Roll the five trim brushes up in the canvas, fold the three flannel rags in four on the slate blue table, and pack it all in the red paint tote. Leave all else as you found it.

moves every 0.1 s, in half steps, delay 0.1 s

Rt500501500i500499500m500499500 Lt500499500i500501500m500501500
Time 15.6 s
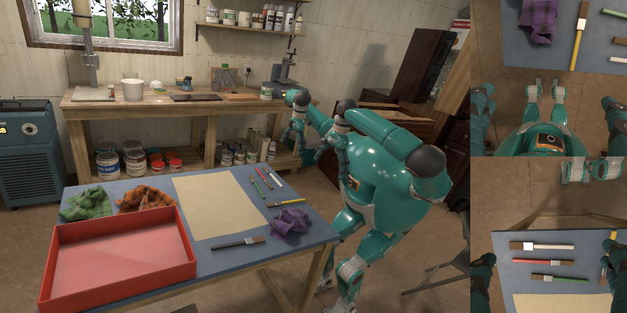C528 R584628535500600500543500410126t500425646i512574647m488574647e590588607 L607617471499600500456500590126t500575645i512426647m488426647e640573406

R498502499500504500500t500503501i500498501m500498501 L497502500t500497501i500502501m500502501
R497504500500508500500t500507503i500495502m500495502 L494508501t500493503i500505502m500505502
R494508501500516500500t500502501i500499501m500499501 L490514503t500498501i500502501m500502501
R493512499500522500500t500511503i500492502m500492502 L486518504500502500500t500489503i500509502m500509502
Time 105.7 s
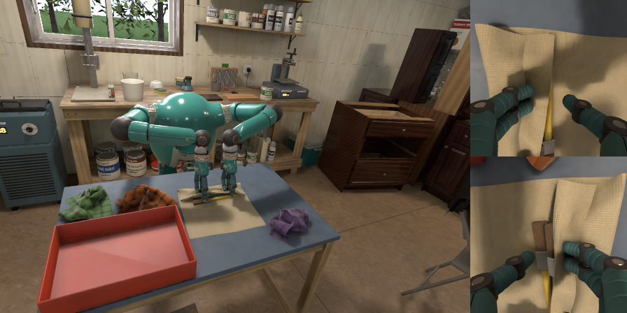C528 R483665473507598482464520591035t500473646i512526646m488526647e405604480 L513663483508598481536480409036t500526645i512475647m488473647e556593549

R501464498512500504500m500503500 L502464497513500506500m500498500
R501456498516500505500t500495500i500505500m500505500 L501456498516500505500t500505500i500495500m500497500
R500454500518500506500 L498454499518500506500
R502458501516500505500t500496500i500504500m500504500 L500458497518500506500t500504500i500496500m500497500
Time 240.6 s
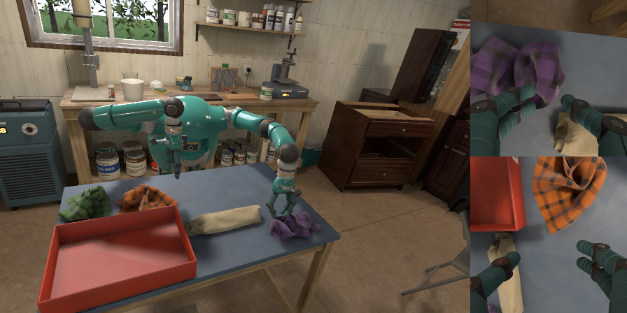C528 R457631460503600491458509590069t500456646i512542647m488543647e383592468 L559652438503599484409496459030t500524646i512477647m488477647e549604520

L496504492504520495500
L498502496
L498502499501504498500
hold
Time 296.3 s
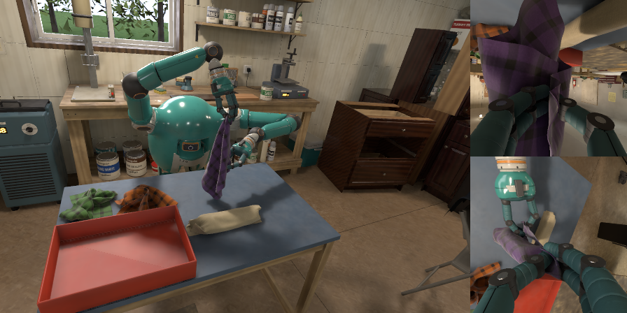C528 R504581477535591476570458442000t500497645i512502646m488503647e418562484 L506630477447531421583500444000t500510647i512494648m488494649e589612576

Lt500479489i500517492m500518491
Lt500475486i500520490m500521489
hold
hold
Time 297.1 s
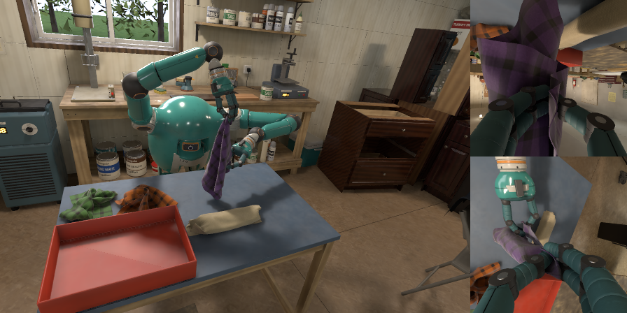C528 R504581477535591476570458442000t500497645i512502646m488503647e418562484 L506630477447531421583500444000t500510647i512494648m488495648e589612576

hold
hold
hold
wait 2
R500500503499494502500 L503498505502502497500
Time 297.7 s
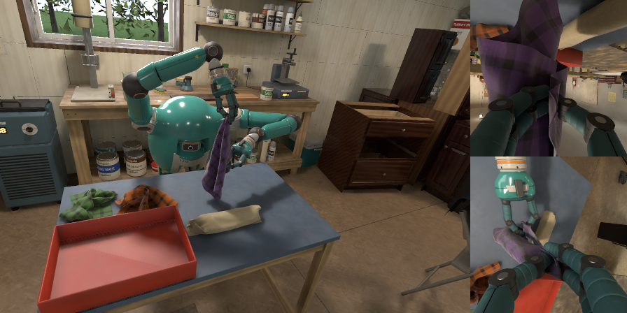C528 R504581477535591476570458442000t500497645i512502646m488503647e418562484 L506630477447531421583500444000t500510647i512494648m488495648e589612576

R501502506496488505500 L509496512504502495500
R501502508494480508500 L516492518505504494500
R501502511493474509500 L520492523506506492500
R503502512491472511500 L523488526507506491500
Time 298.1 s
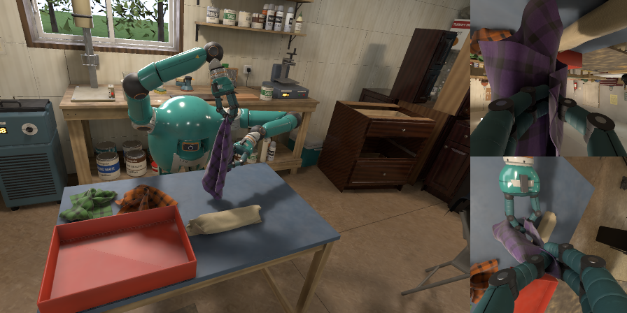C528 R504581478534591477578459452000t500497645i512502646m488503647e419562484 L508629480446535423582499442000t500510647i512494648m488495648e589606581

R503504512490470510500e505496504 L521490525507506491500
R501504511490470510500 L521490525507506491500
R500502513491472511500 L521490525509506492500
R503504512491472511500 L523490526509506492500
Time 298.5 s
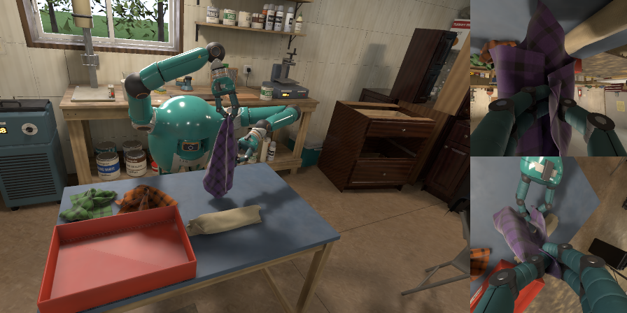C528 R504582481533592477588462471000t500497645i512501646m488504647e420562485 L513627485446542427579497439000t500509646i512494648m488496648e589601587

R503504512493470509500 L523490526507506491500t500476487
R501502511493470509500 L521490525507506491500
R500502513490470510500 L521488525507506491500
R500504513490472510500 L523488526509506492500
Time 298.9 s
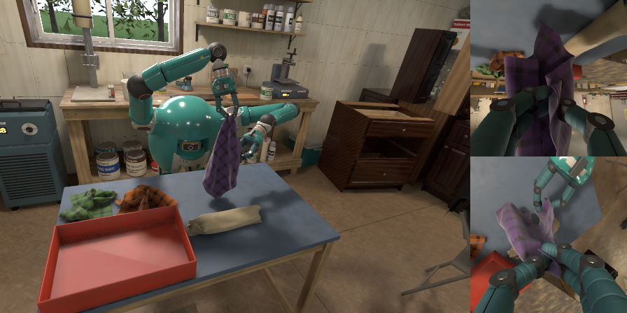C528 R505583484530593478595468496000t500497645i512500646m488504647e422562485 L518625491446550432576495436000t500509646i512496647m488496647e588599595

R502504514491472511500 L523488526509506492500
R502504514491470511500 L521490525507504491500
R503504515490470510500e506496505 L521490525507504491500
R503506515490472510500e505496507 L523490526509506492500
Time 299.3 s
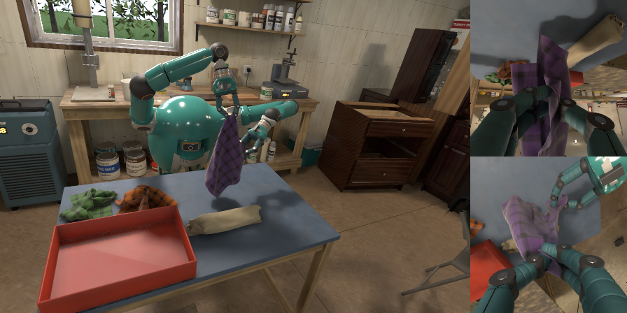C528 R505584487528593478595476519000t500497645i512500645m488505647e424562485 L523623497447558437574494433000t500509646i512496647m488496647e587597600

R502506517491472511500e506498505 L523488526509506492500
R502506517491470511500 L523488523507506491500
R503506515491470511500 L523488523507506491500
R502508514491472511500 L521490525507506491500
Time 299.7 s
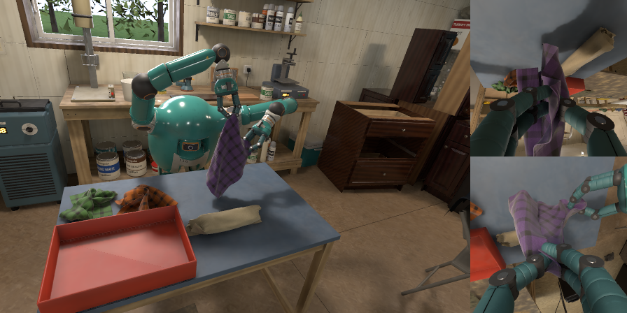C528 R505585490526594477591484538000t500497645i512500645m488505647e425562486 L527621502448564443571494430000t500509646i512496647m488496647e586596602

R502506514493472509500 L521488525507504491500
R503506515493470509500 L520486523507504491500
R503508512494470511500 L520486523509506489500
R503508512497470510500 L519488521509506489500
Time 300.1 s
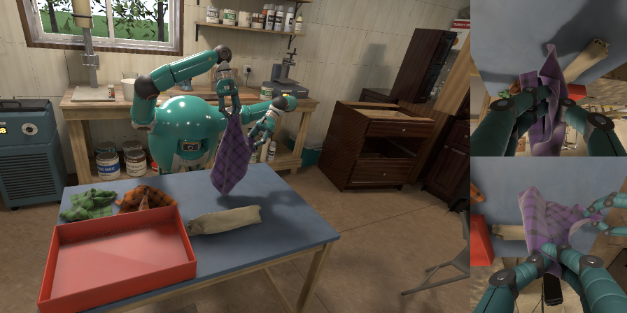C528 R506586493524594477581493558000t500497645i512500645m488505648e428563487 L532618508451570448568493427000t500509646i512496647m488496647e586595605

R503508512500470513500 L517488521509506489500
R503508512500470513500 L517488521507506488500
R503508512500470513500e512502504 L518486522506504489500
R503510512500470513500 L518486522506504489500
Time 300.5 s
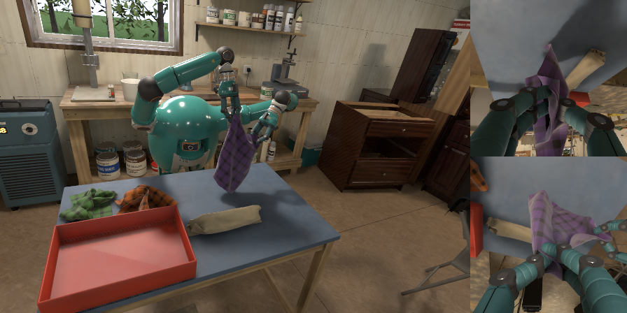C528 R506588496520596481564502577000t500497645i512499645m488505648e431564487 L536616513456578455563492423000t500509646i512496647m488496647e585594605

R505510517499470512500 L517486521507506488500
R505512519500470510500 L517488521507506488500
R504514518500472513500 L517486521507504488500
R504514518500472513500 L517486521507504488500
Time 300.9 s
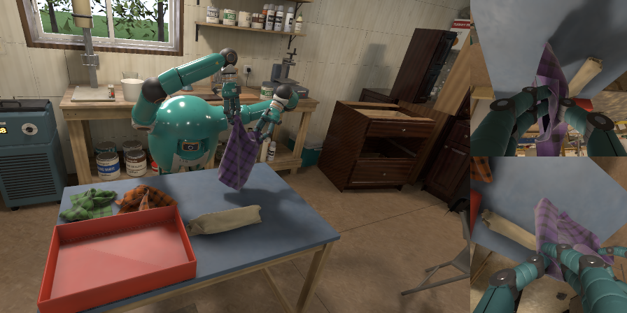C528 R507591500516597484545507589000t500497645i512499645m488505648e435566488 L540613518461583461560490420000t500509646i512496647m488496647e585594605

R505514519500470513500 L515486520509506489500
R505514517500470513500 L515486520509506489500
R505512517500470513500 L515486520507506488500
R504512518500470510500 L517486521506506489500
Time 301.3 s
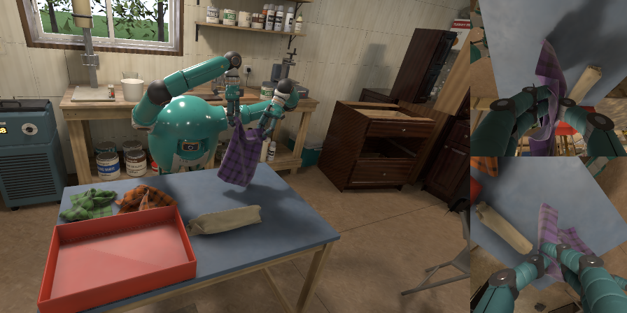C528 R508594503510599487527510596000t500497645i512499645m488505648e438567488 L543610522466588467556490418000t500509646i512496647m488496647e586593603

R504514518499470512500e515502510 L517486521506504489500
R504514518500470513500 L514486521507504488500
R505514519500470513500 L514486521507506488500
R505514519500472513500 L515486520509506489500
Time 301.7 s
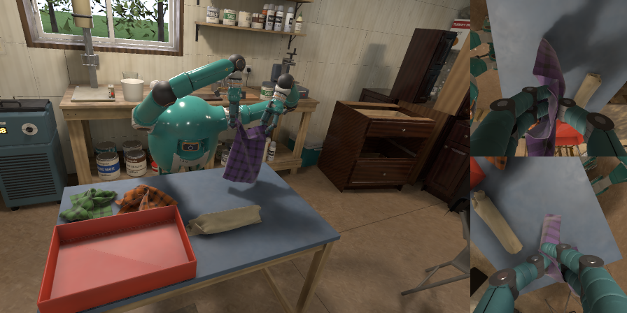C528 R508596507504599488504512599000t500497645i512499645m488505648e442568490 L547607527473592472552490415000t500508646i512496647m488496648e586593601

R505514519500472513500e516496515 L517488521509504489500
R505512519501470511500e509488517 L517488521507504488500
R504512518500470510500e513494516 L515486520507506488500
R504514518499470512500e517504514 L515486520507506488500
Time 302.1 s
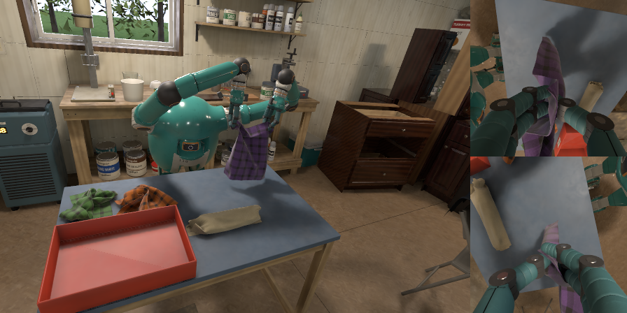C528 R509599512498599488481511597000t500497645i512499645m488505648e446568493 L550605532480596478548490413000t500508646i512496647m488496648e586592600

R505514517499472512500 L515488520506504489500
R504510514500476510500 L512490517506504492500
R501506511499482507500 L509492512505504494500
R501504506 L503496505
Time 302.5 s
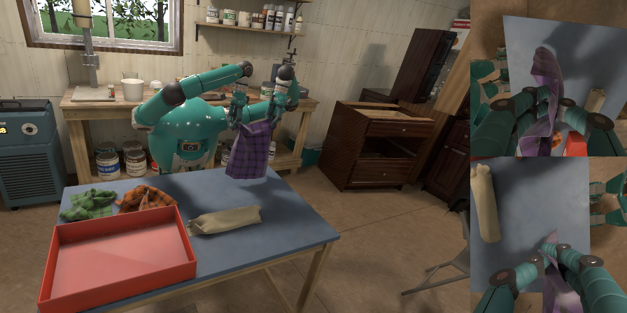C528 R510602515492599486460510591000t500497645i512499645m488505648e450569496 L553602536487598483544491411000t500508646i512496647m488496648e586591598

hold
Ri500488493
hold
hold
